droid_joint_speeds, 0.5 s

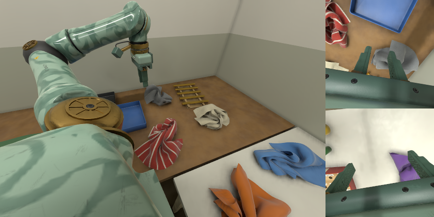R joints 123 94 -69 141 -120 149 173, 302 -361 182, 0 1 -100, 0 100 1, 110. L joints 85 112 -48 121 158 -132 62, 312 499 179, 0 -1 -100, 0 100 -1, 35. Torso joints 175. Base. Head 62 42. Camera 183 74 413, 35 66 -67, 88 -47 0

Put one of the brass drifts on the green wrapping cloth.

[0.00, 0.00, 0.00, 0.00, 0.00, 0.00, 0.00, 0.00, -0.06, -0.45, -0.01, -0.11, -0.37, 0.19, -0.05, 0.68, 0.000, 0.000, 0.000, 0.000, 0.00, 0.00]
